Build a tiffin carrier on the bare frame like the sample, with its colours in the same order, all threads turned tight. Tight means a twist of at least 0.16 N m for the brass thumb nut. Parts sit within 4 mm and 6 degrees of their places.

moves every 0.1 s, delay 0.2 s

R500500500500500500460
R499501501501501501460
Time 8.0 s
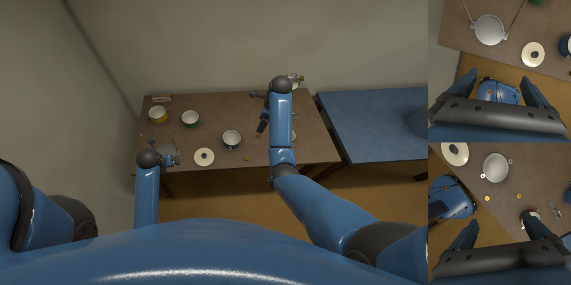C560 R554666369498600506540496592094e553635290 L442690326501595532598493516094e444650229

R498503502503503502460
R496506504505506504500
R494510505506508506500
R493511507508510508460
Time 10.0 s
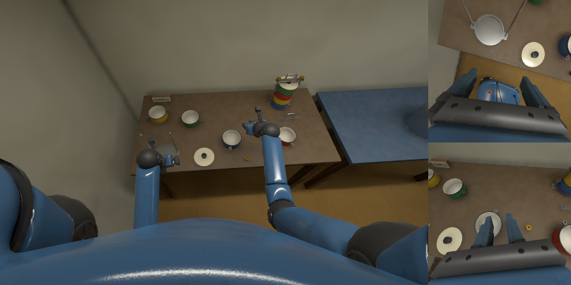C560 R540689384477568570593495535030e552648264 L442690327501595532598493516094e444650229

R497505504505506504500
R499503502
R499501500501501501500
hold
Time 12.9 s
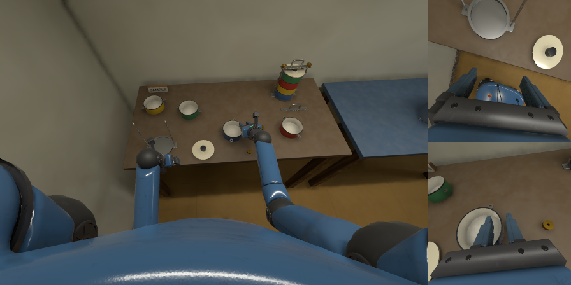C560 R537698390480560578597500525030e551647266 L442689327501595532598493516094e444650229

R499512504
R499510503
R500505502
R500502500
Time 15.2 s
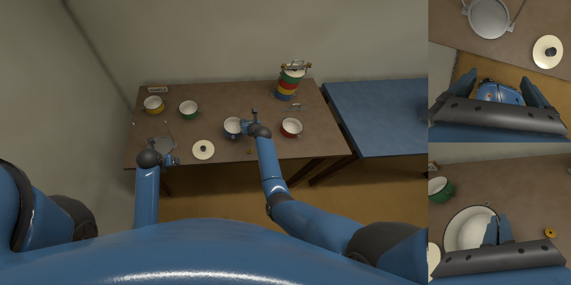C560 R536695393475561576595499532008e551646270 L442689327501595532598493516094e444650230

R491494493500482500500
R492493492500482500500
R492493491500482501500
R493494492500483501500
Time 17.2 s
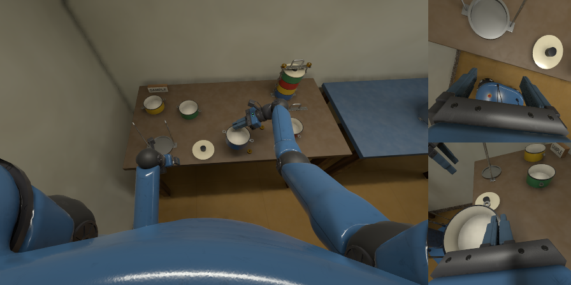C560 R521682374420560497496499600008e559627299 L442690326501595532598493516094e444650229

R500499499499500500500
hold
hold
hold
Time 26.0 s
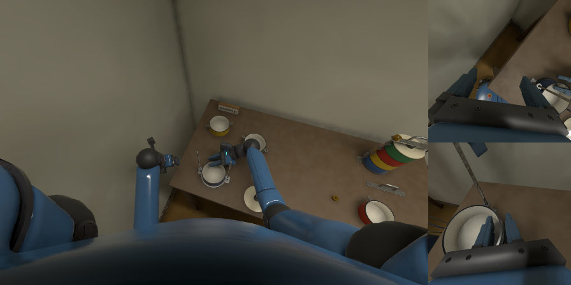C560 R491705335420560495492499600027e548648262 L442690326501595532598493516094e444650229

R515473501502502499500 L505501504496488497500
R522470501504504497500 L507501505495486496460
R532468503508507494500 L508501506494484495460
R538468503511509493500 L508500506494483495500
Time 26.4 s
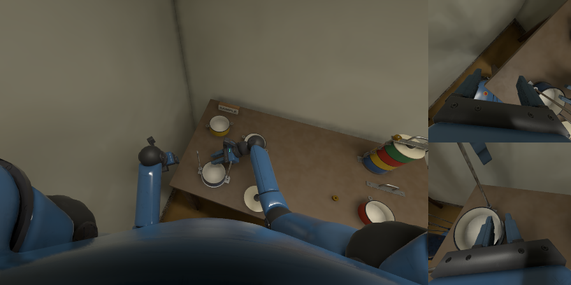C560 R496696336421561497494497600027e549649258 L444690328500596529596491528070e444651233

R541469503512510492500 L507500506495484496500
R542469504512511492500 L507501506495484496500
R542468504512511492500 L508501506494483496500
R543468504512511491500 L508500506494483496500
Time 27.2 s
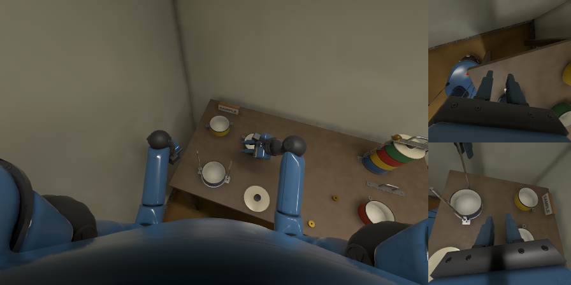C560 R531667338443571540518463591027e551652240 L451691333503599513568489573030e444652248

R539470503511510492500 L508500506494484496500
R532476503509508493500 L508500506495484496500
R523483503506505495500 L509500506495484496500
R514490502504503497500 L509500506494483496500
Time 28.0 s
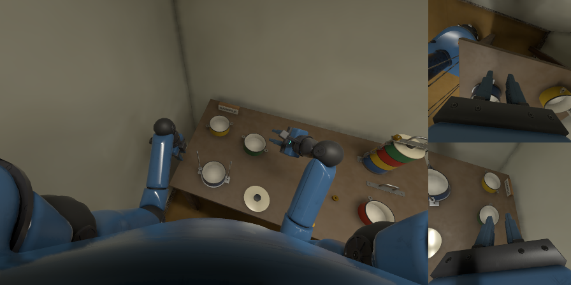C560 R556648340466566567528439574027e551652237 L458691338512599498522499598030e445650262

L509500506493484496500
L508499506493483497500
L508500506494483497500
L508500506494484496500
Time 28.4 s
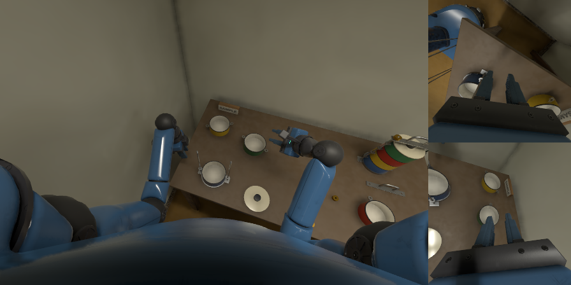C560 R556648340466566567528439574027e551652237 L462691341519598492497509600030e445649268

L508500506493484496500
L509499506493484497500
L509499506493484497500
L508500507493484497500
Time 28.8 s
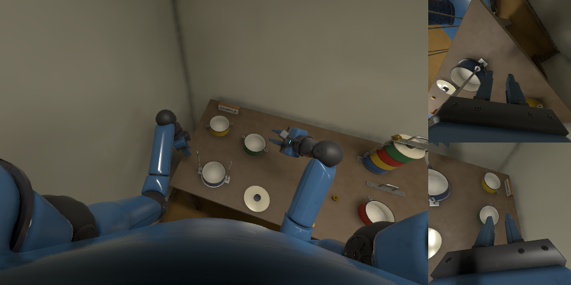C560 R556648340466566567528439574027e551652237 L466691344526596488472520594030e445648272

L508500507493484497500
L509500506493484496500
L509499506493484496500
L509499506492484497500
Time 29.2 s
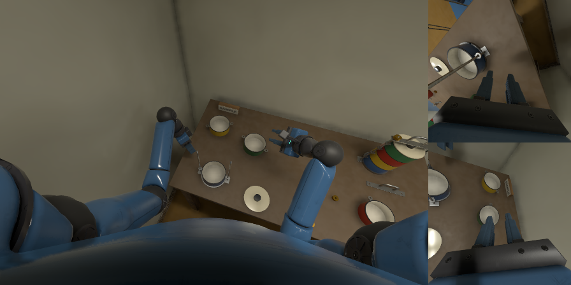C560 R556648340466566567528439574027e551652237 L469691347534593485451531582030e445646277

L509500507492484497500
L507500506494488497500
hold
L500499500500499500500
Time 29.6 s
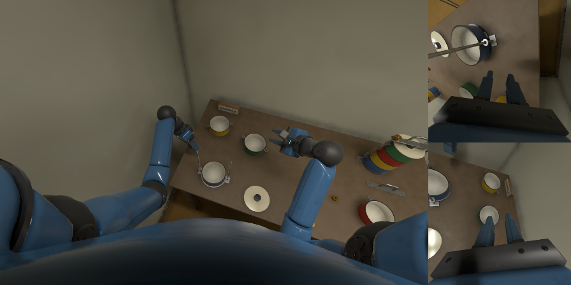C560 R556648340466566567528439574027e551652237 L474691350543589483435543563030e445645280

L500499499
L500500499
hold
L500500500499499500500
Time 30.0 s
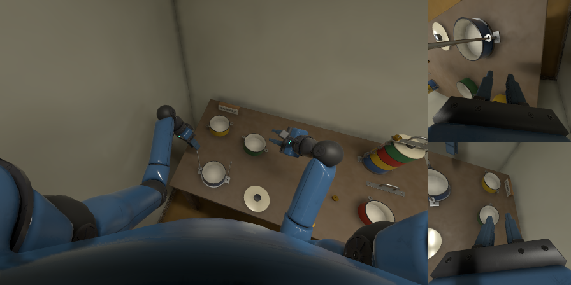C560 R556648340466566567528439574027e551652237 L474691350544588483433545559030e445645280

L504500503496493499500
L508499506494487497500
L509499507493485496500
L509500507492484497500
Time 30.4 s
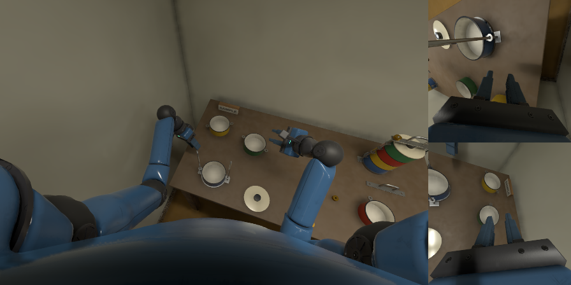C560 R556648340466566567528439574027e551652237 L475691351546587483430547554030e445645281

L509499507491484497500
L509499507491485496500
L509499507492485497500
L509500507492485497500
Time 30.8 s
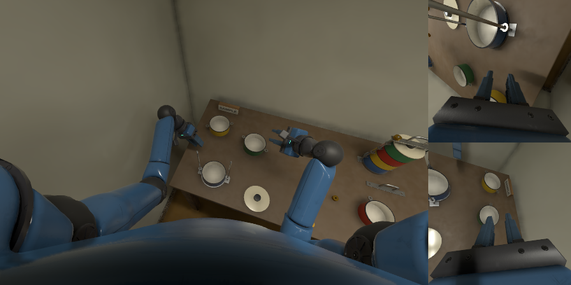C560 R556648340466566567528439574027e551652237 L479691354554583485423556530030e445644283

L509499507491484496500
L509499507491484496500
L509499507491485497500
L509500507491485497500
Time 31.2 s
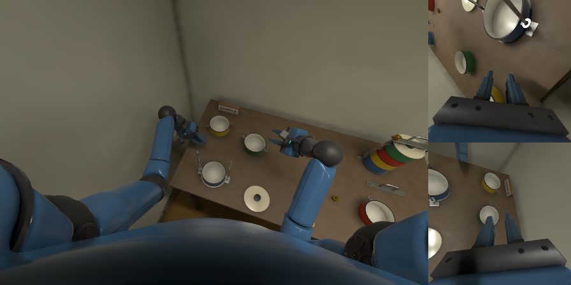C560 R556648340466566567528439574027e551652237 L483691357562578487422562503030e445643285

L508500507491485497500
L509500507491485496500
L509499508491485496500
L508499508491486497500
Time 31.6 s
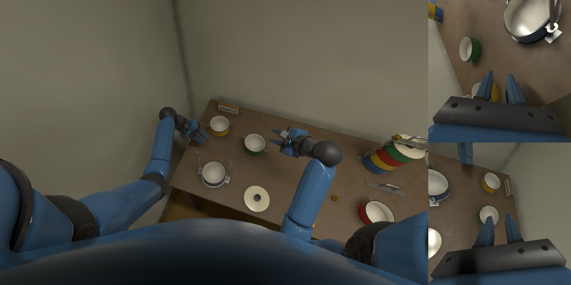C560 R556648340466566567528439574027e551652237 L487691360568573492427564476030e445643285

L508500507490486497500
L509500507490485496500
L509499508491485496500
L508500508490485497500
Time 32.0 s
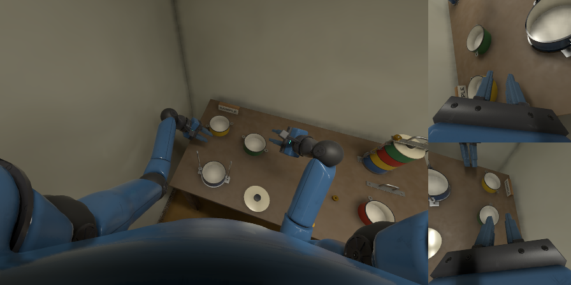C560 R556648340466566567528439574027e551652237 L491691364573569497439562451030e445642286

L508500507490486497500
L508500508490486496500
L507500508490485496500
L507500508490485496500
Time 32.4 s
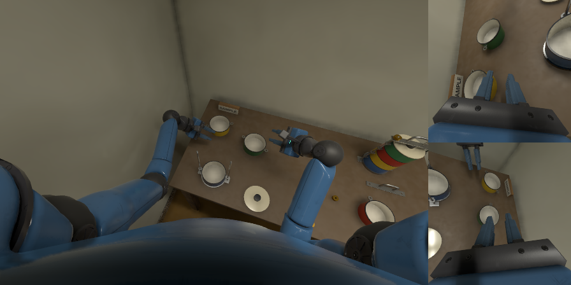C560 R556648340466566567528439574027e551652237 L495691367576565504456556430030e446642286

L508500507490486496500
L508500507490486497500
L507500508490486497500
L507500508490486496500
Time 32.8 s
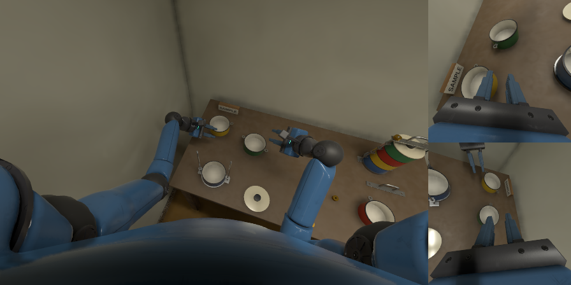C560 R556648340466566567528439574027e551652237 L498691371578561511477545414030e446642286

L507501508490486496500
L507501508490486496500
L507500508490485496500
L507500507490485496500
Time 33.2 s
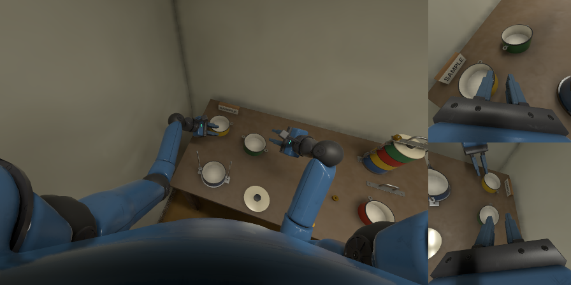C560 R556648340466566567528439574027e551652237 L502692375578559519499531405030e447643285

L507500507490486496500
L507500508491486495500
L507500508491487496500
L505500506492489496500
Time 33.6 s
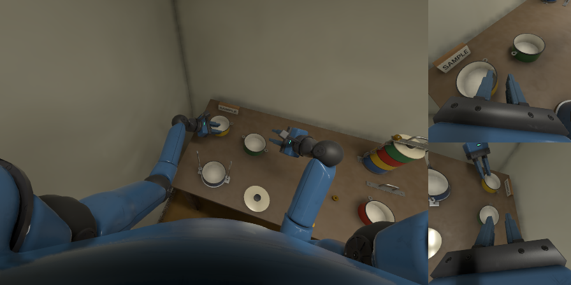C560 R556648340466566567528439574027e551652237 L505692378577558527522515404030e449643285

L504500505494491497500
L503501502496494498500
L501500501498497499500
hold
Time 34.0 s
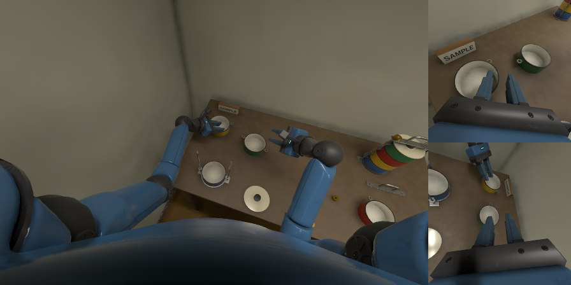C560 R556648340466566567528439574027e551652237 L507692381575557533539502408030e450643284

hold
L504506502
L508513504500501501500
L511518505500502501500
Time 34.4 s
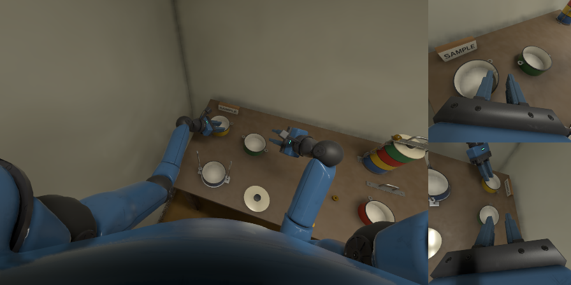C560 R556648340466566567528439574027e551652237 L508692381575557534541500409030e450643284

L511520505501502500500
L509518503
L506514502
R500500499 L504511502
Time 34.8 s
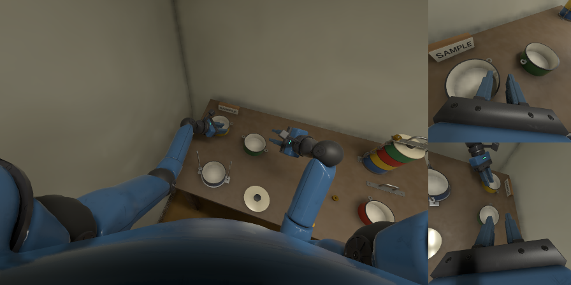C560 R556648340466566567528439574027e551652237 L512700383575557532539501408030e452640290

L503510502
L502506501
hold
hold
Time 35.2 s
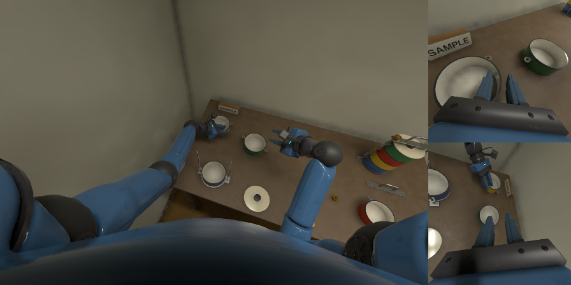C560 R556648340466566567528439574027e551652237 L514705384575557532539501408030e454637295

L500499500500501500470
hold
hold
hold
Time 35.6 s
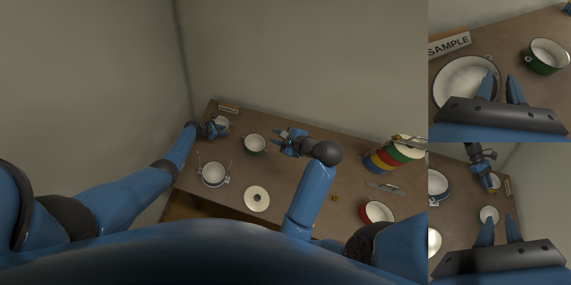C560 R556648340466566567528439574027e551652237 L514706384575557532539501408030e455636296

hold
hold
hold
hold
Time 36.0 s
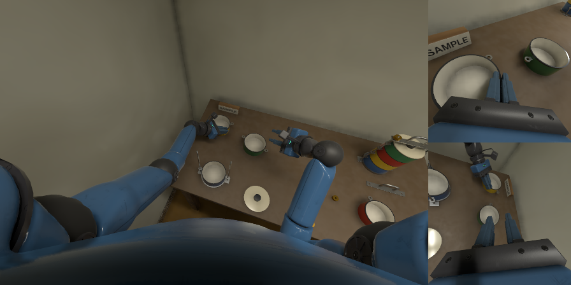C560 R556648340466566567528439574027e551652237 L514706384576557532538501408007e455636296

L499492500
L499483499
L499476497
L497472493500502500500
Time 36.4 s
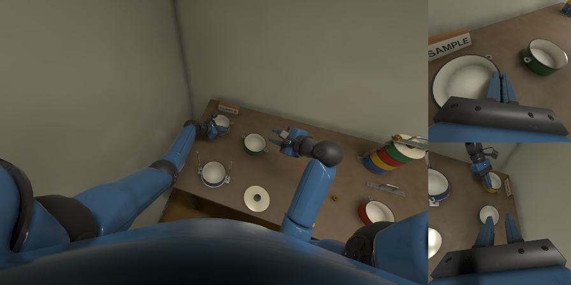C560 R556648340466566567528439574027e551652237 L514704384575558532538500408007e454637295

L492471484500505500500
L487471476501507500500
L484473469500509500500
L482473465500510500500
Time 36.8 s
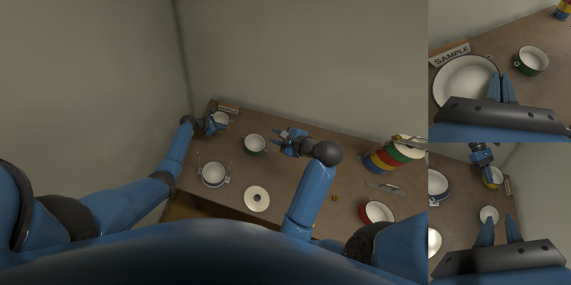C560 R556648340466566567528439574027e551652237 L511692379576558528534501406007e452641287

L481474464500511499500
L481474463500511499500
L481474463500511500500
L481475464500511500500
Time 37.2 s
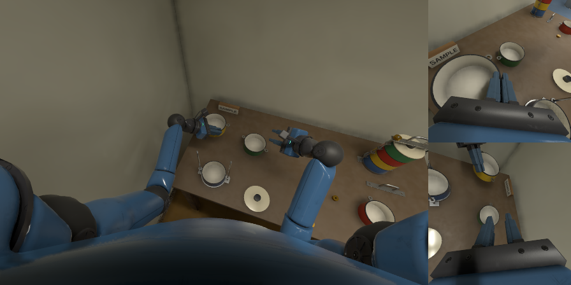C560 R556648340466566567528439574027e551652237 L503680364580558517520500402007e447646276

L483477467500510499500
L485479472500509499500
L489484479500507500500
L493490486500505500500
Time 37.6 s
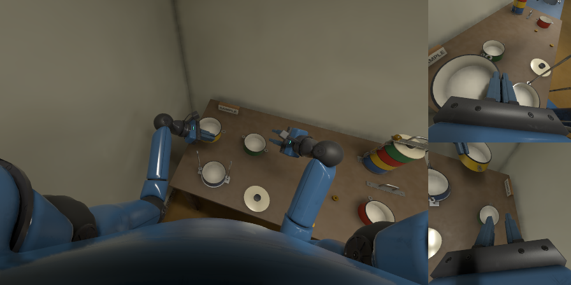C560 R556648340466566567528439574027e551652237 L495669349581558505506500400007e445649268

L496495493
hold
hold
hold
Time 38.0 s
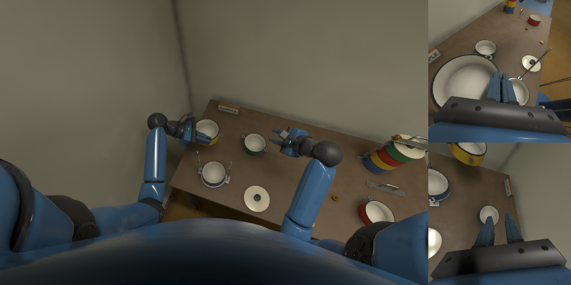C560 R556648340466566567528439574027e551652237 L492666344581558500500500400007e444649266

hold
L503494493
L506487486501501500500
L510481477501502499500
L514476469500502498500
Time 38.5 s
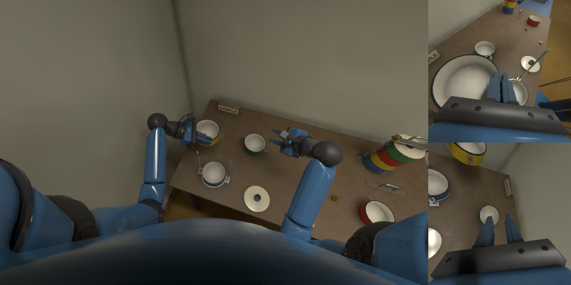C560 R556648340466566567528439574027e551652237 L493664342581558500500500400007e444650265

L517472465501502498500
L518471463
L514473460
L508476458500500500500
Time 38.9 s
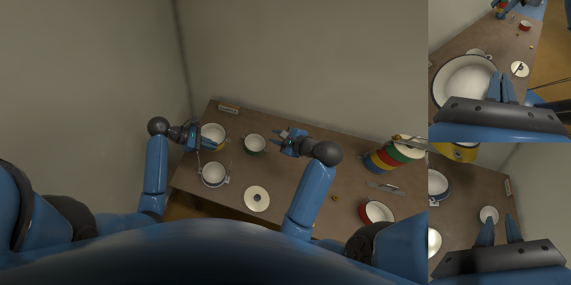C560 R556648340466566567528439574027e551652237 L499653328582557499497502400007e444651257

L499483461499499500500
L493493467498498501500
L494507480
L498519493
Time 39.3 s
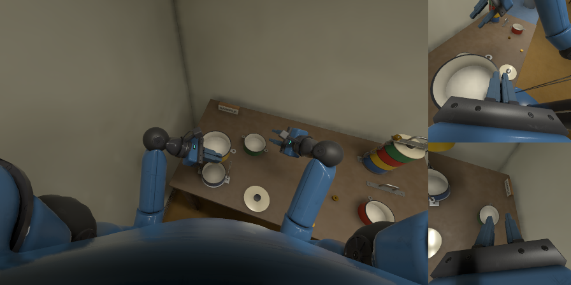C560 R556648340466566567528439574027e551652237 L501644311582557500499501400007e443652245

L500523499
L500522500
L500516501
L499509500
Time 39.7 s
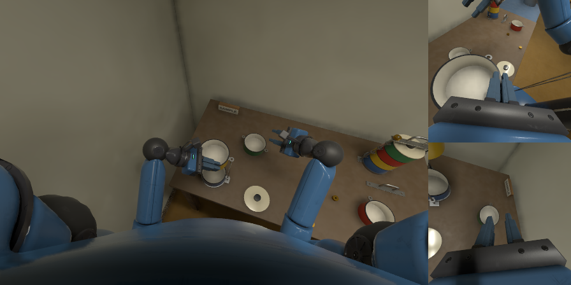C560 R556648340466566567528439574027e551652237 L500652307582558499499500400007e442651236

L499506500
L500506500
L500504500
hold
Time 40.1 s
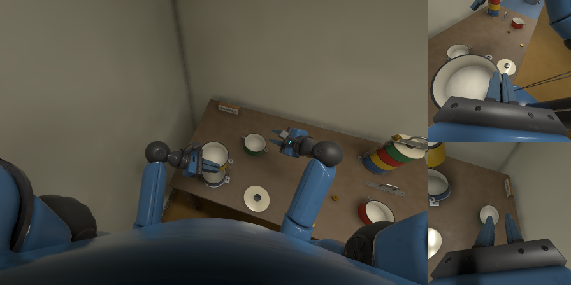C560 R556648340466566567528439574027e551652237 L500657307582558499499500400007e442651234

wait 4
L500499499
hold
hold
L500499500
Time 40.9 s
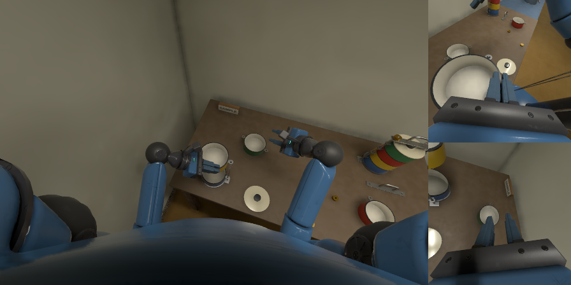C560 R556648340466566567528439574027e551652237 L500658307582558499499500400007e442651233

hold
L500500500
L500504500
L500511500
L500520500
L500530500
L500539501
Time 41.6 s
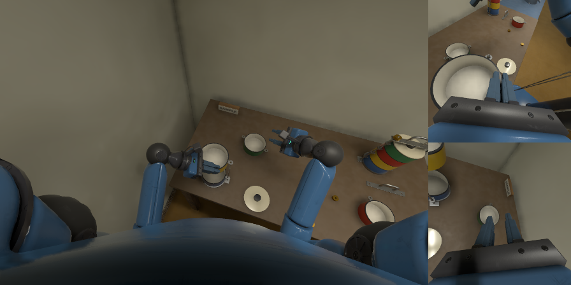C560 R556648340466566567528439574027e551652237 L500660307582558499499500400007e442651232

L499544500
L499544500
L500539500
L500529500
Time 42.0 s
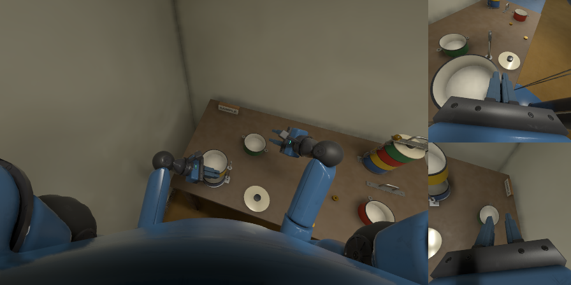C560 R556648340466566567528439574027e551652237 L500677307582558499499500400007e441650229

L499520500
L499513500
L500509500
L500504500
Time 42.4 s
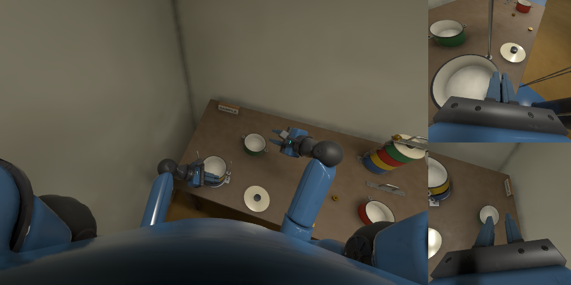C560 R556648340466566567528439574027e551652237 L500691307582558499499500400007e441650229

hold
hold
L500500499500500500519
hold
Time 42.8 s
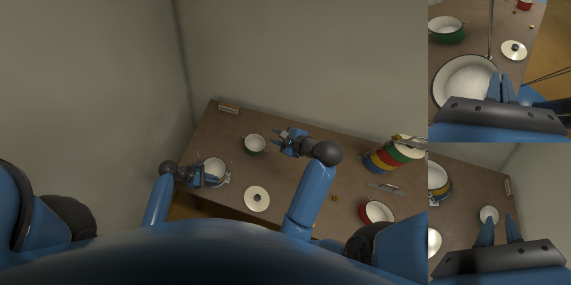C560 R556648340466566567528439574027e551652237 L500693307581558499499500400007e441650229

hold
hold
hold
hold
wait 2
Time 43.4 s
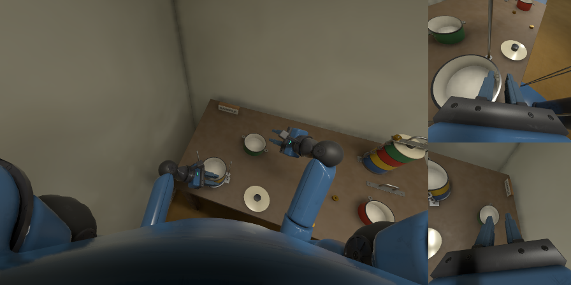C560 R556648340466566567528439574027e551652237 L500693307582558499499500400026e441650229

L499495500
L496488500
L494482500500499500504
L494478500500498500500
L498481499500495500500
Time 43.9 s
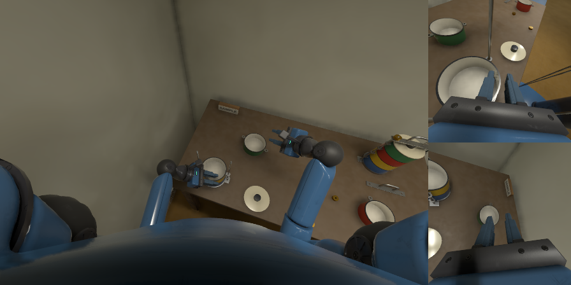C560 R556648340466566567528439574027e551652237 L499690307581558500500500400026e441650229

L505489497500490500500
L510496497500487500500
L513499497500485501500
L514500496500484501500
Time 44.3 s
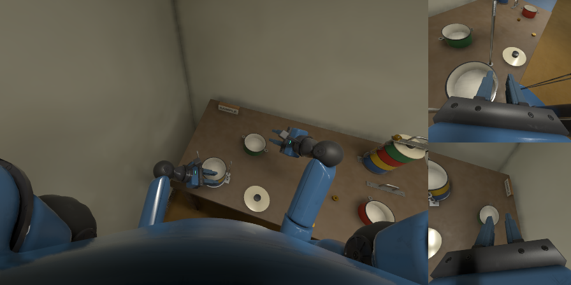C560 R556648340466566567528439574027e551652237 L500683307581558509511500401030e440649224

L514501496500483500500
L513501497500484500500
L511500497500486500500
L509500498500488500500
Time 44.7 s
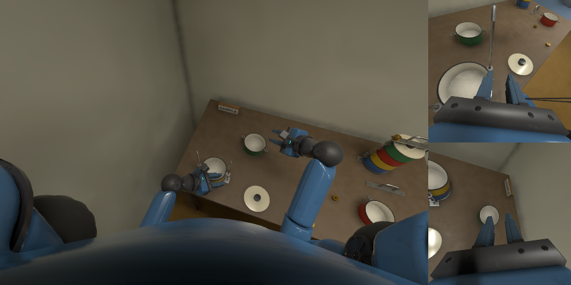C560 R556648340466566567528439574027e551652237 L506683305576559528535500406030e432646216

L507500498500491500500
L504500499500495500500
hold
L500500500
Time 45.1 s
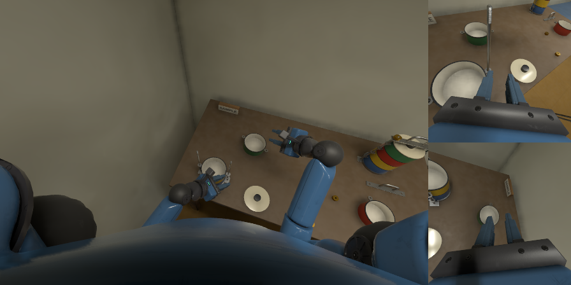C560 R556648340466566567528439574027e551652237 L510683304570559540549500413030e423644216

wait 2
B499499500
B499496500
B498491500
B496486500
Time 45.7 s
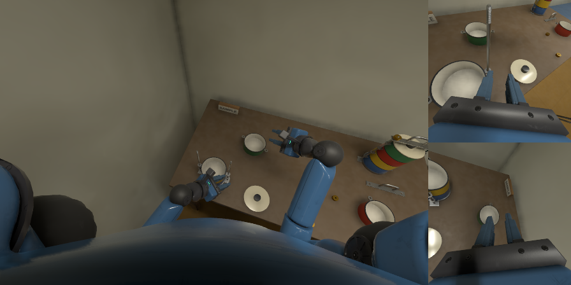C560 R556648340466566567528439574027e551652237 L510684304570559540550500413030e422644216

B495482500
B494478500
B493474500
B492471500
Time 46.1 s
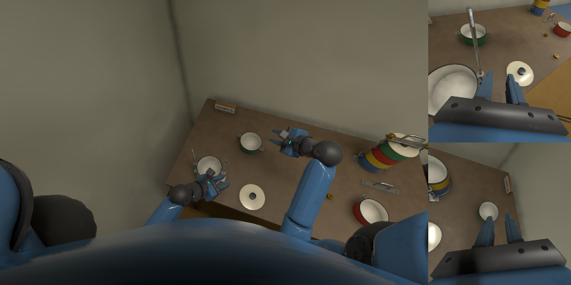C560 R556648340466566567528439574027e550652238 L510684304570559540550500413030e421644216

B491467500
B490464500
B489461500
B489458500
